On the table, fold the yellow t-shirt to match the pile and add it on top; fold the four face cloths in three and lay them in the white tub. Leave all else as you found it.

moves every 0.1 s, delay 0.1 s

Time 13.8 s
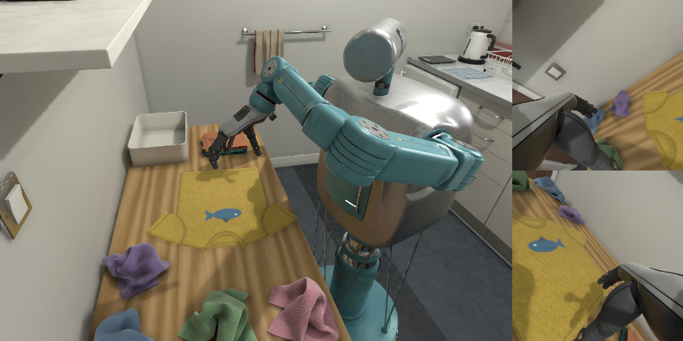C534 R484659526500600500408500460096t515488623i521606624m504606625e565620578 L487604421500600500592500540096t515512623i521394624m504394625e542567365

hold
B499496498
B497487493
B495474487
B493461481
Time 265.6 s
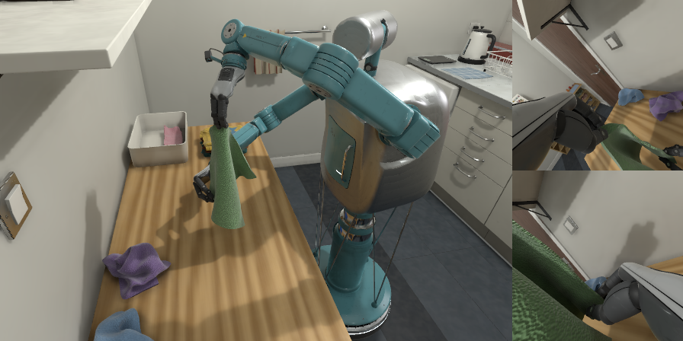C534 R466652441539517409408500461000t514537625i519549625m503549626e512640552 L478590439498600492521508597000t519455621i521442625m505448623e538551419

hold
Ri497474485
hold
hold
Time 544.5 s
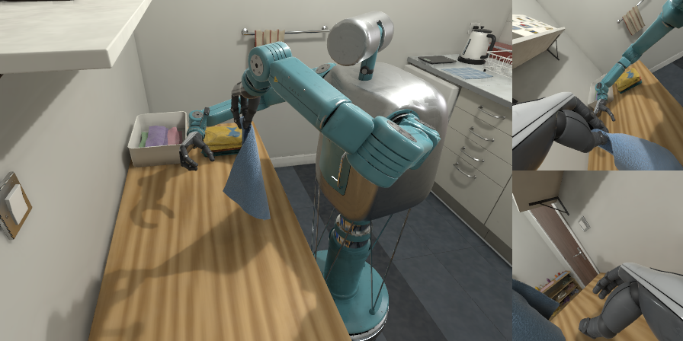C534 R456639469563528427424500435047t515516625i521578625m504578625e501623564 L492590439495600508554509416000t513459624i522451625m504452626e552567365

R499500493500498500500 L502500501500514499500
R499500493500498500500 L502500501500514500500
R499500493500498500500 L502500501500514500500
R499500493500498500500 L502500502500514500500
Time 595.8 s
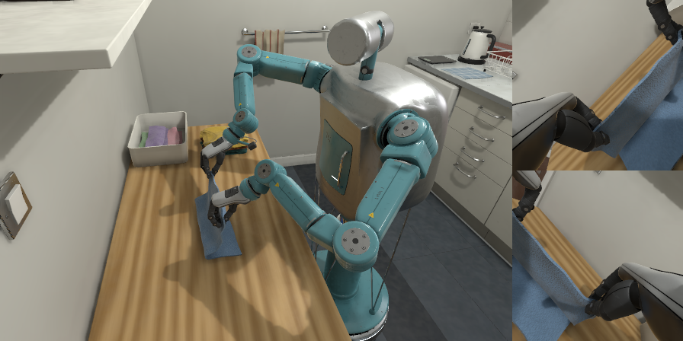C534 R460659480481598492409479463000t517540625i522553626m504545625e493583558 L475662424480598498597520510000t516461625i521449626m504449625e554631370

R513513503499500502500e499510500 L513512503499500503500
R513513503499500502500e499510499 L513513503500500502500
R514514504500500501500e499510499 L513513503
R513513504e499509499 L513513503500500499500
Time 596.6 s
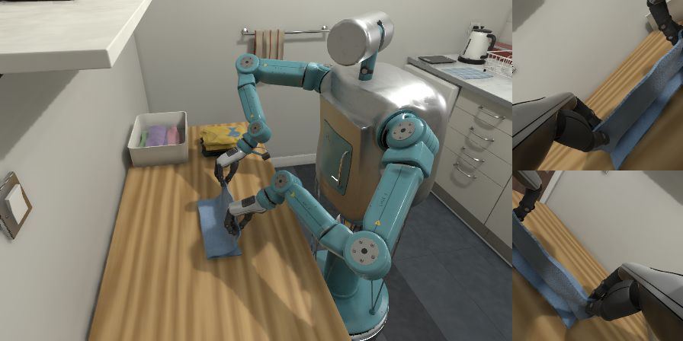C534 R471670483481598492409479463000t517540625i522553626m504545625e493592559 L485673426480598497597520510000t516461625i521449626m504449625e561637369

R486504497505500488500 L487502497502500487500
R485503496505500488500 L487502496501500487500
R486504496505500488500 L487503497501500488500
R485504496505500488500 L488504497501500488500
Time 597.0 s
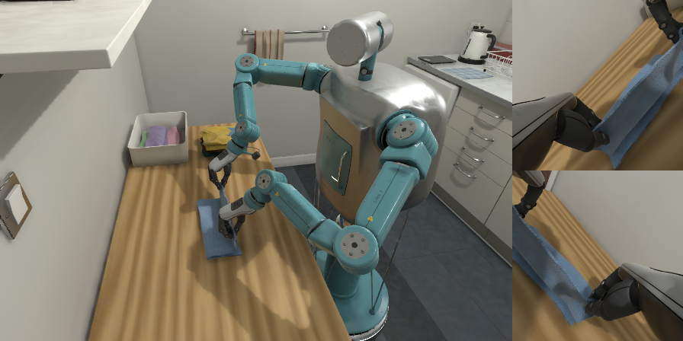C534 R467673482498600499407498463000t517540625i522553626m504545625e492590556 L481675425498600500599502510000t516461625i521449626m504449625e554634372

R485506496505500488500 L488505497502500487500t505458476e483490509
R485507496505500488500 L488505497502500487500
R486508497505500488500 L488506497501500487500
R486509497505500488500 L489507497501500487500
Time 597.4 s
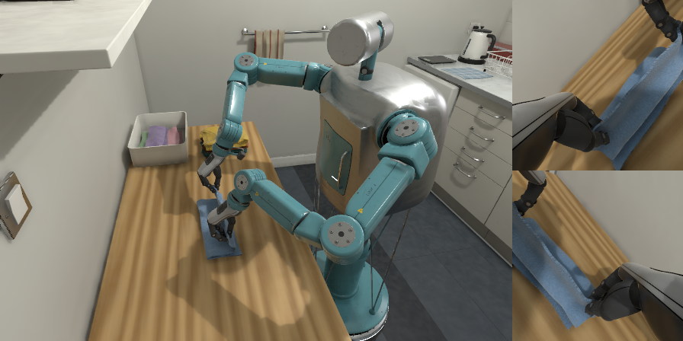C534 R461675480516599507409517463000t517540625i522552626m504545625e491588549 L476677424517598502598483510000t516461625i521449626m504449625e546631376

R487510497505500489500 L489507497502500488500
R488510497505500489500 L490508497502500488500
R490511497505500488500 L491508498501500487500
R491512498505500488500 L493508499501500488500
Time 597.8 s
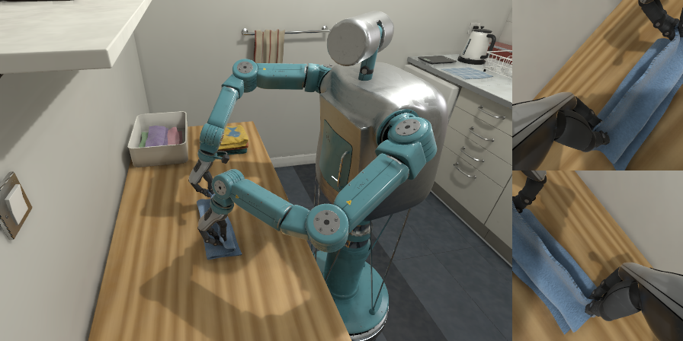C534 R456679479533593513413536465000t517540625i522552626m504545625e490593541 L472680423536593504593464509000t516461625i521449626m504450625e539628383

R494510499504500491500 L495506499501500491500
R497507499502500494500 L497505499501500494500
R498504500 L499502499500500497500
hold
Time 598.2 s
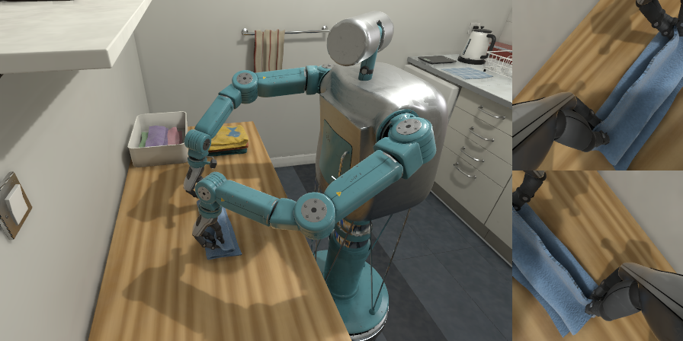C534 R454683478546587518419550468000t518540625i522552626m504545625e490600533 L471683423549587505587451509000t516461625i521449626m504450625e534626391

R500500500
hold
R500500500501500500500
R499500500t503538479i497475487m501492494 L499500500t504463480i497524487m501510494
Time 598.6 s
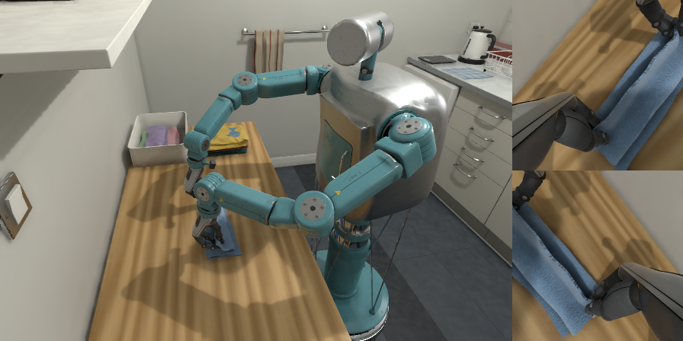C534 R454683478546587518420550468000t518540625i522552626m504545625e490600532 L471683423550587505586450509000t516461625i521449626m504450625e534626391

R499499500t500516492i499494496m500507499 Lt501484492i499506496m500496499
Rt498489499i500516501m500524501 L499499500t499511499i500485500m501486500
R499499500t497477499i499521499m500528501 L499498499t499521500i500479500m501482501
R499499500t496472500i499520498m500525501 Lt499525501i499477499m501480501
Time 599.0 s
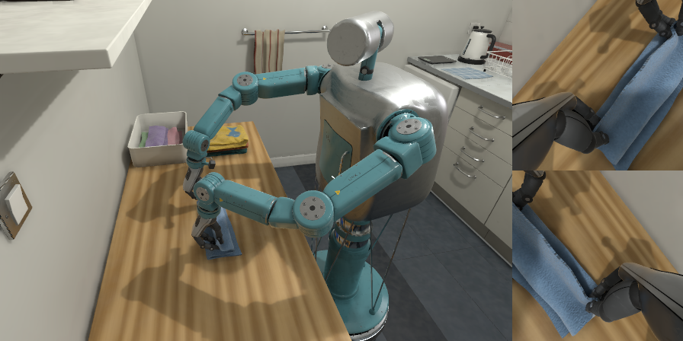C534 R454683478547586519420550468000t518542623i522558626m504553624e490600532 L470683423550587505586450509001t516460623i521444626m504444624e533626391

R499499499t499484501i499511499m500511500 L499499500t500515500i500487499
R499498499t500495500i500503500m500503500 L499499500t500505500i500496500m500494500
Rt500501500 L498499500i500501500
R499499500 L499499500t500499500
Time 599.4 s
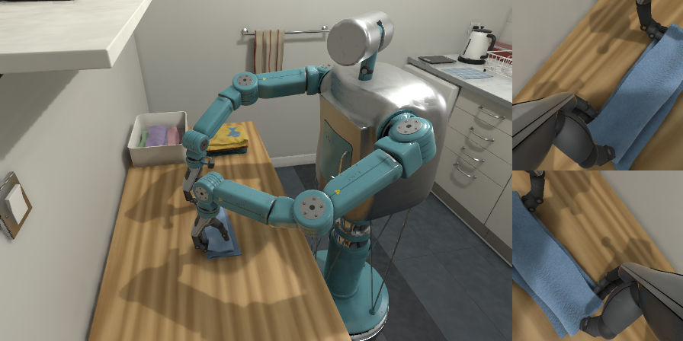C534 R453682478547586519420550468044t515517624i521576625m504576625e490600531 L470682422550587505586450509043t515482624i521423625m504425625e533626391

Li500501500
hold
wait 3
R497500500 L497500498
R493499501499500501500 L494499495
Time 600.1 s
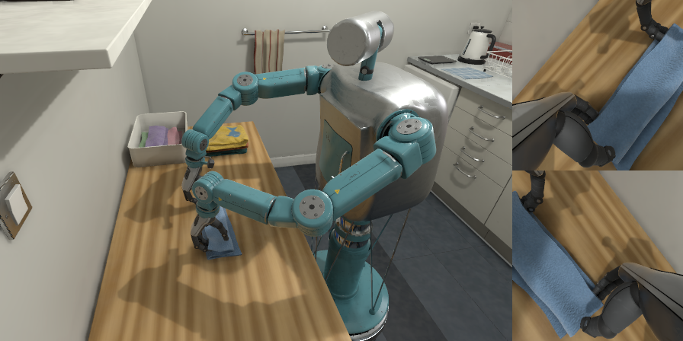C534 R453682478547586519420550468042t515518624i521575625m504576625e490600531 L470682423550587505586450509042t515482624i521425625m504425625e533626392

R490498501499500502500e500498497 L491498494500500501500
R488497501499500503500 L490497493500501503500
R487496499499500504500 L489496494500501504500
R488495497498499505500 L488495495499500505500
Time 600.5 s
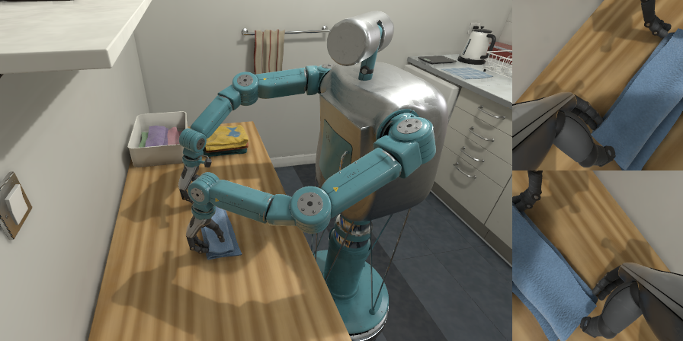C534 R449681478544588518418548467042t515518624i521575625m504576625e490600530 L466681420548588505587452509042t515482624i521425625m504425625e532624393

R489493496497499507500 L488493497499500507500
R490491496496500508500 L490491498499500509500
R494490496496501509500 L494490498499500510500
R498490496496500510500 L498490500499500511500
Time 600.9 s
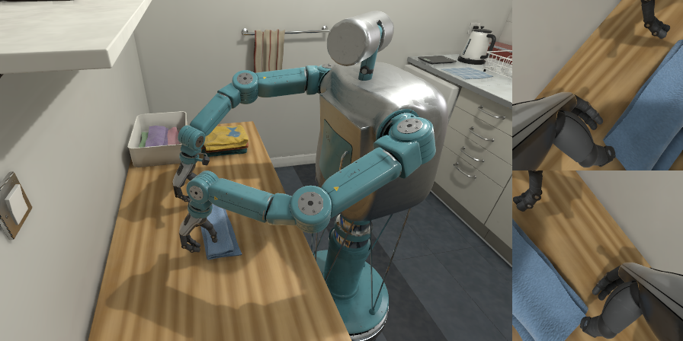C534 R444679477536592515415539465042t515518624i521575625m504576625e490598531 L461678418539592504591461509042t515482624i521425625m504425625e532623391

R502489495496500511500 L500490502499500512500
R505489494496500510500e500481510 L502490503499500511500
R506491494496500508500 L502492503499500509500
R504494495497500506500 L502495503500500506500
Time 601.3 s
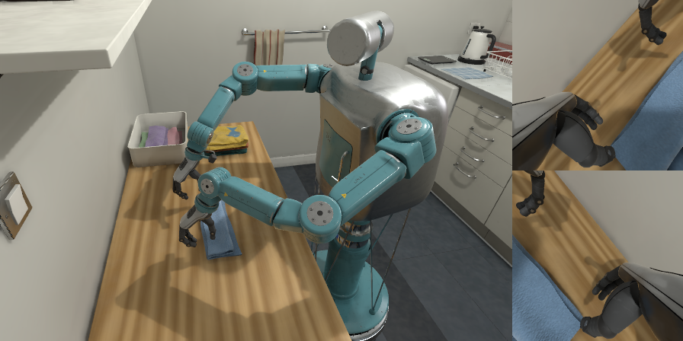C534 R444674474521597509410523463042t515518624i521575625m504576625e490591536 L460674419523597502597477509042t515482624i521425625m504425625e536625385

R502498497 L501497502
hold
hold
hold
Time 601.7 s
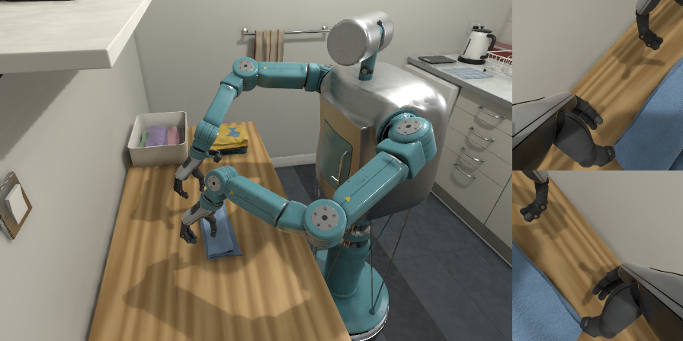C534 R444673473516599506409517463042t515518624i521575625m504576625e490589538 L460673420518598502598482509042t515482624i521425625m504425625e538626383

R501503500 L500503501e499498499
R501506500 L500507501
R502510501 L500511500
R502513501 L501513501
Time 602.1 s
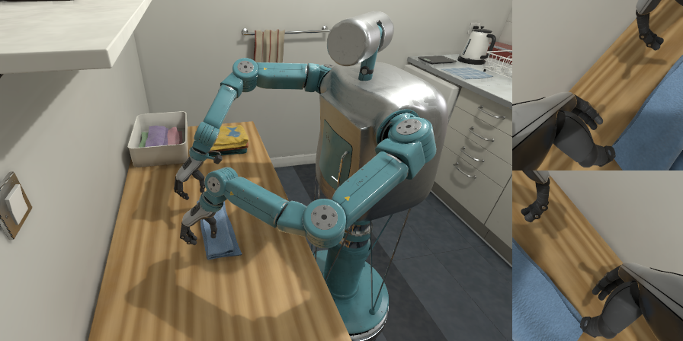C534 R445674473516599506409517463042t515518624i521575625m504576625e490590537 L460675420518598502598482510042t515482624i521425625m504425625e538626383

R502514501 L501513501499499501500
R502513500 L501514500
R502514500 L501514501500500500500
R502514500 L500514501
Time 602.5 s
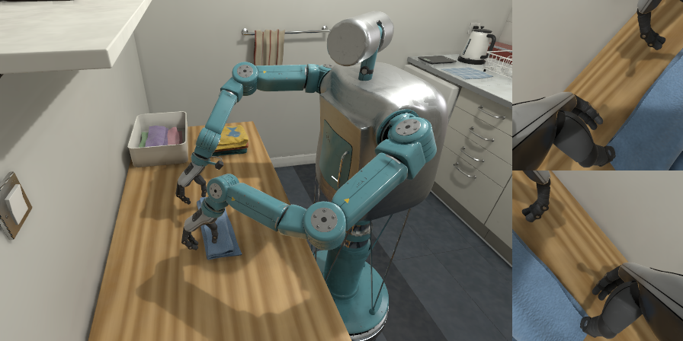C534 R446680473516599506409517463042t515518624i521575625m504576625e490593537 L461680420517598501598483510042t515482624i521425625m504425625e539628384

R502513500 L500514501
R502513501 L501514501
R501511501 L501510501
R500507501e500510501 L500507501
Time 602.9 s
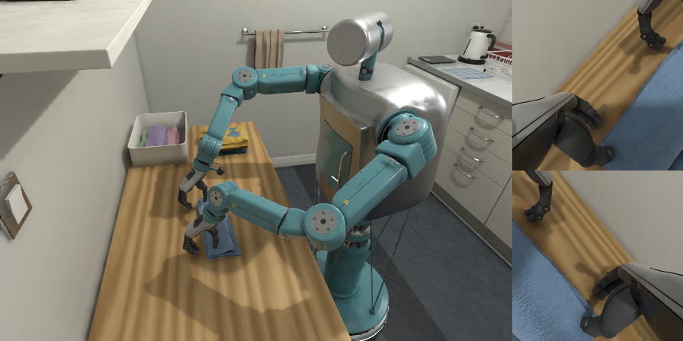C534 R446686473516599506409517463042t515518624i521575625m504576625e490597536 L461686420518598502598482510042t515482624i521425625m504425625e539631385

R500504500
hold
hold
hold
Rt500500501
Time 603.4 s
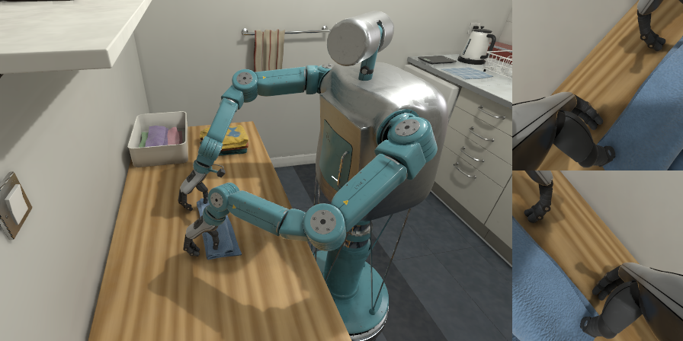C534 R446687473516599506409517463042t515518624i521575625m504576625e490599536 L461687421518598502598482510042t515482624i521425625m504425625e540631386

R501501500 L501502499
R501502500t501500501
L500502500
R500502501
L500502500
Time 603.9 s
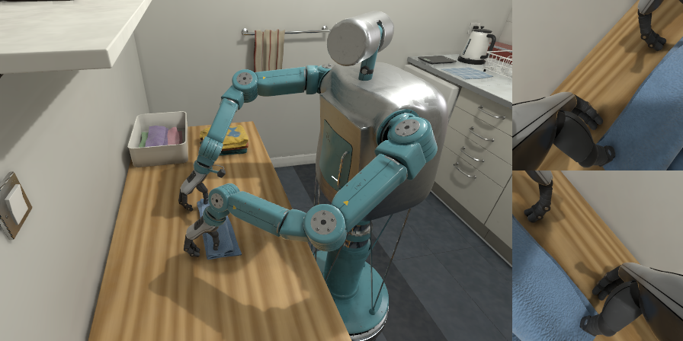C534 R447688473516599506409517463041t515519625i521575625m504576625e490600536 L461688421517598502598482510042t515482624i521425625m504425625e540631386

Rt500499500 L501502500
R500501500t500499499
hold
Lt500499501
hold
Rt500504500i500495500m500495500 L501502500t500495500i500505500m500505500
R501501500 L502502500t500494499
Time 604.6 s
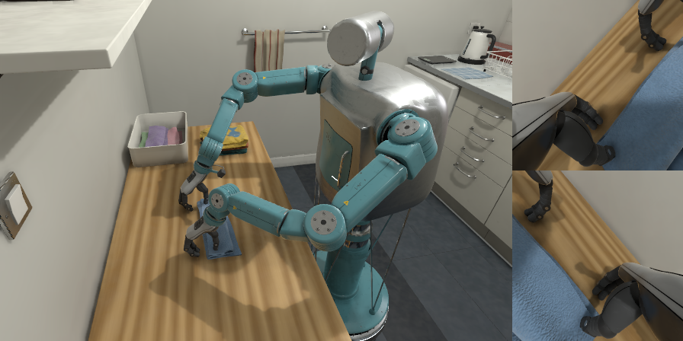C534 R447688473516599506409517463042t515519624i521575625m504576625e490600536 L461688421517598502598483510041t515481625i521425625m504425625e540632385

R502501501i500495500m500495500 L503502501t500494499i500505500m500505500
R503501501t500504500i500495500m500495500 L503502501t500495500i500505500m500505500
Ri500495500m500495500 Lt500496500i500505500m500505500
R502501500t500503500i500495500m500495500 L502501500t500496500i500505500m500505500
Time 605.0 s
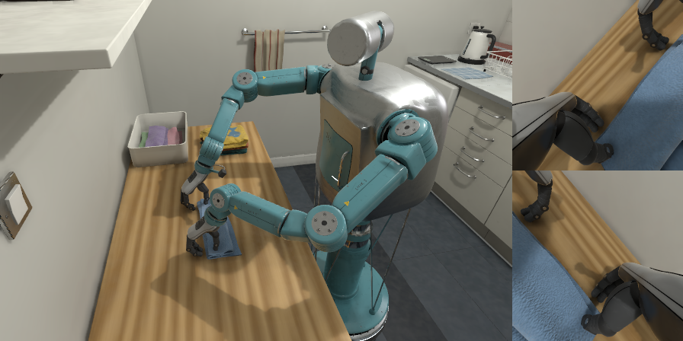C534 R448688474516599506409517463032t515522624i521569625m504569625e490600537 L462688421517598502598482510031t515477624i521431625m504431625e540632385

R502501500t500503500i500495500m500495500 L503501501t500495500i500505500m500505500
R503501501t500503500i500495500m500495500 L503502501t500495500i500505500m500505500
R503501501t501503501i500495500m500495500 L503502500t501495500i500505500m500505500
R503501501t501503501i500494500m500495500 L503502500t501495500i500505500m500505500
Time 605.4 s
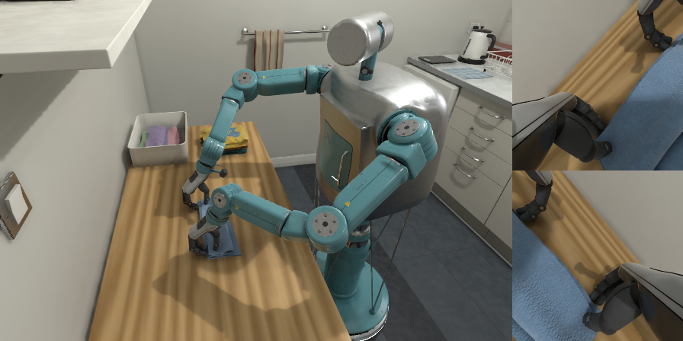C534 R449688474516599506409517463022t514526624i521563626m504563625e490599538 L463688421518598502598482510020t514473625i521437625m504437625e541632385

R502502500t501504501i500494500m500495500 Lt501494500i500506500m500506500
Rt500506500i500493500m500494500 Lt501494500i500506500m500506500
Rt500507499i500493499m500494499 Li500507499m500507499
Rt500509499i500492499m500493499 L501503500t501498499i500507499m500508499
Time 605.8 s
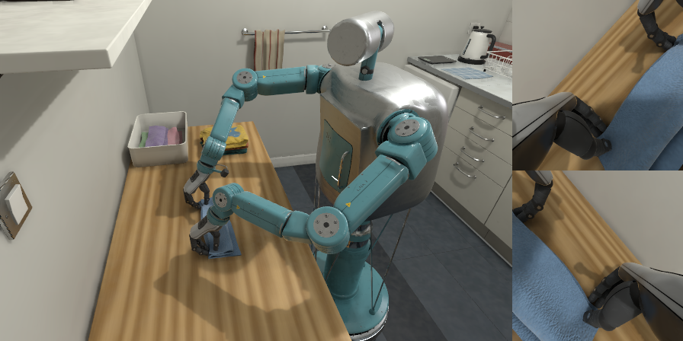C534 R449688474516599506409517463014t515528625i521557626m504558626e490599538 L464688421517598502598482510013t515470625i521442626m504442627e541632384

R500503501t500503499i500493498m500494499 Lt500498499i500507499m500508499
Ri500493498m500494499 Li500506499m500508499
Rm500494500 Li500506499m500507499
Rt500511498m500498499 Lt501482495i499510496m500507496
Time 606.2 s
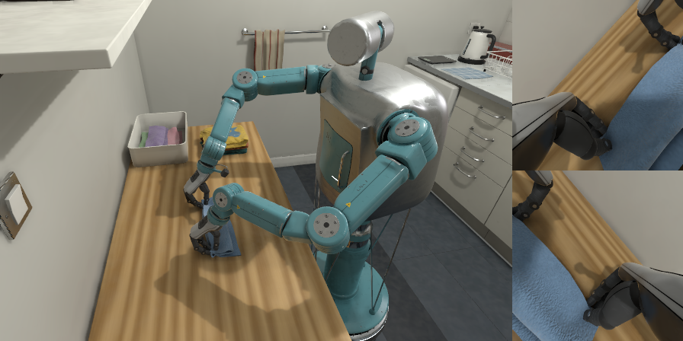C534 R449688474516599506409517463006t515530625i521550625m504551625e490599538 L464688421517598502598482510007t516471625i522449626m504448627e541632384

Rt502527491i498487494m501494496 Lt503467487i497519491m501511493
Rt504540482i497478488m501489493 Lt505455478i496525486m502515490
Rt505543478i496475486m501488492
L499503499
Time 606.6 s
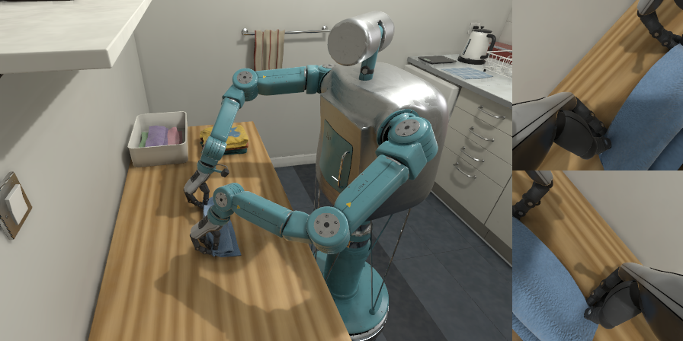C534 R450688474516599506409517463001t516533625i522548625m505549625e490599538 L464688421518598502598482510000t516468625i521454624m504451626e541632384

Rm499489493 Lt505457478i496525485m501510494
Ri497474485m500489494
Rt506542478
Ri497473485
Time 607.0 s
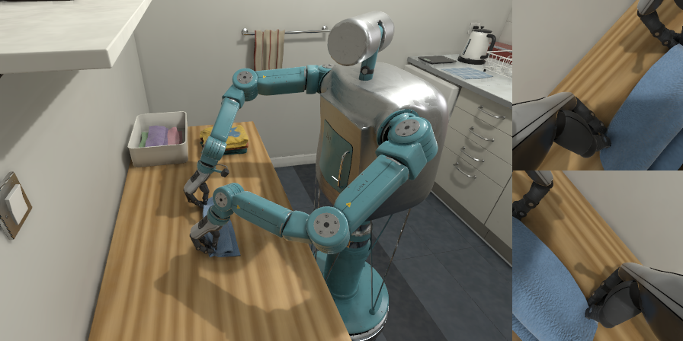C534 R450688474516599506409517463000t515534625i521549625m504545622e490599538 L464688421518598502598482510000t516466625i521452625m505457623e541632384

Rm501490495 Li496527484
Rt506543477i496473484
R500504501m501490494
Rt506544477i496473484m501490494
R501501501 L500500499
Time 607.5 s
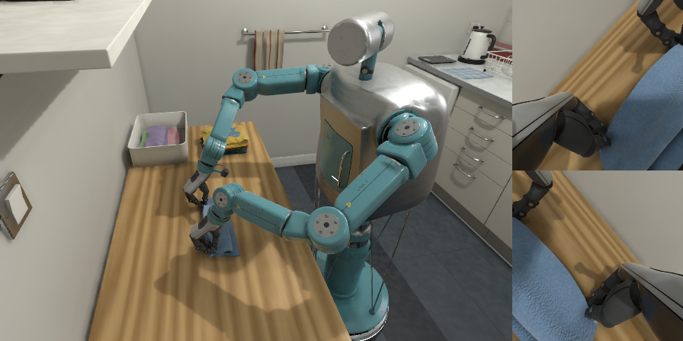C534 R449688474516599506409517463000t515534625i521548625m504544623e490599538 L464688421518598502598482510000t516466625i521452625m505456623e541632384

R502497502m501489494 L501496499500499501500
R503492502500500501500 L501492500499499502500
R504487502500501502500 L502487500499500502500
R504484502500501502500 L502484500500500503500
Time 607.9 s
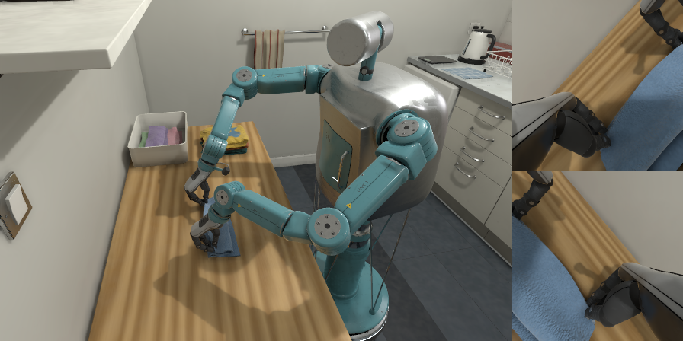C534 R450685475515599506408516463000t515534625i521548625m504544624e490598539 L464685421516599501598484511000t516466625i521452625m505456623e542632383

R504484502499500502500 L503484500500500503500
R504484502499500502500 L503484501500500502500
R504485501499500502500 L503484502500500503500
R503484501499500503500 L504484501500500503500
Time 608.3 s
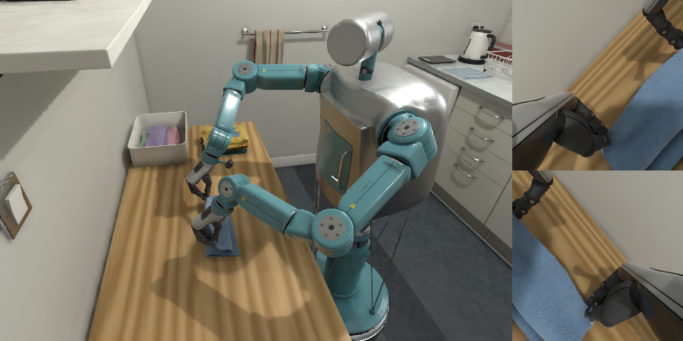C534 R452679475512599505408513464000t515534625i521548625m504544624e490593543 L465678422512599501599488511000t516466625i521452625m505456623e543631380

R504485501499500503500e501488506 L504485501499500503500
R503487500499500503500 L503487501499500503500
R502491500499500502500 L503491501500500502500
R501495500
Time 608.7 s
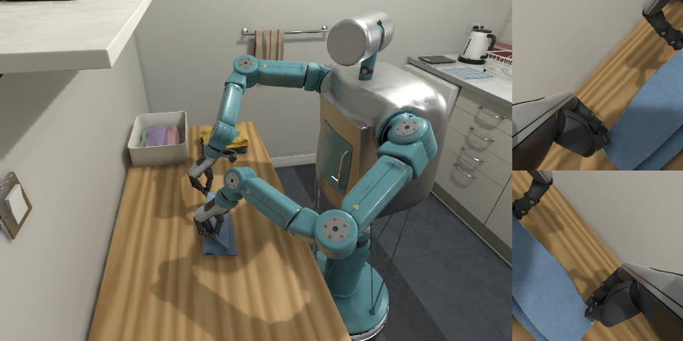C534 R453673476507600504407508463000t515534625i521548625m504544624e490589546 L467672422507600500599493511000t516466625i521452625m505456623e544629378

Rt506544477 L501499500
hold
hold
R499504500500500499500m501489493 L499505500500500498500
R498509500501499498500 L498510500500500496500
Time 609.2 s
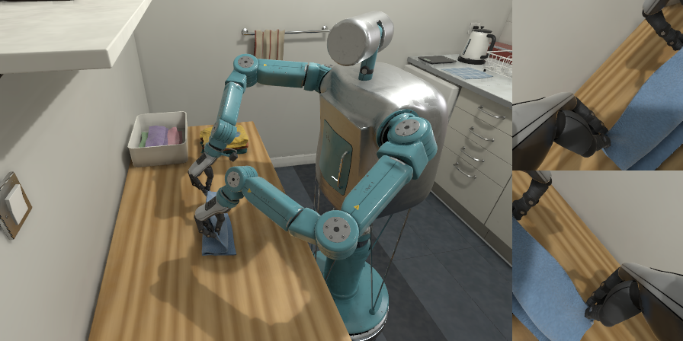C534 R453672476507600503407508463000t515534625i521548625m504544624e490588546 L467672422507600501599493511000t516466625i521452625m505456623e544629378

R496514499501499497500 L497514500501501494500
R495516498501500497500 L497517499501501492500
R495517498501500497500 L497517499501500491500
R495517499501500497500 L496516500501500491500
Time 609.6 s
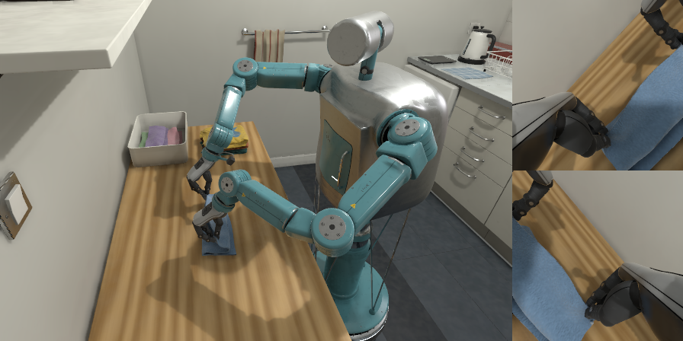C534 R452677475511599505408512463000t515534625i521548625m504544624e490592544 L466677422516599501598484510000t516466625i521452625m505456623e542630380

R495518499501500497500 L496515500501500492500
R495517499501500498500e500509490 L496513499501500492500
R496514499 L496510499500500494500
R497509499500500499500 L497506499500500496500
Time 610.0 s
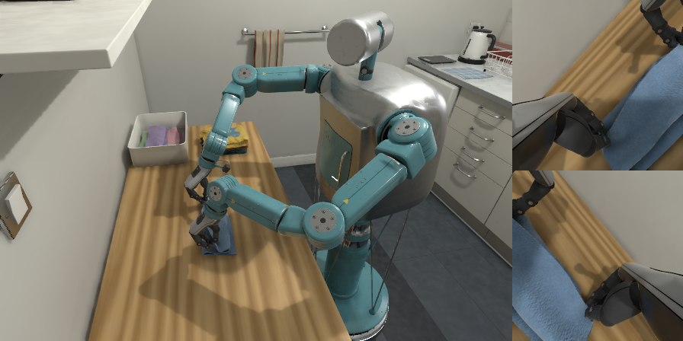C534 R450684475515599506409516463000t515534625i521548625m504544624e490597540 L465684422528596503595471510000t516466625i521452625m505456623e538630386

R499505500 L499503500
L500501500500500499500
hold
hold
